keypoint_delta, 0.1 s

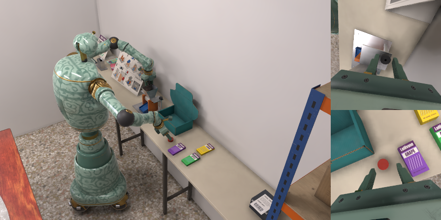R 20 1283 1473, 45 87 19, 40 -1 -92, 59. L -125 1200 1953, 2 100 -1, 77 -1 64, 37. Base. Camera 1344, 0 59 81, 100 0 0

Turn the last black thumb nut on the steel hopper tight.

R500500500500500499500500499 L499501501487499488514499512 B500500500
